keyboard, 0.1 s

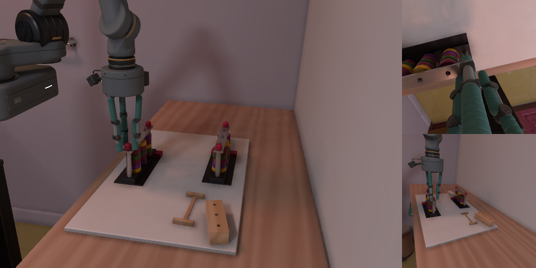R -180 376 842, 1 100 0, 34 0 -94, 30. Base. Camera 504, 1 38 93, 100 -3 0

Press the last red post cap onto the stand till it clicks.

> d1
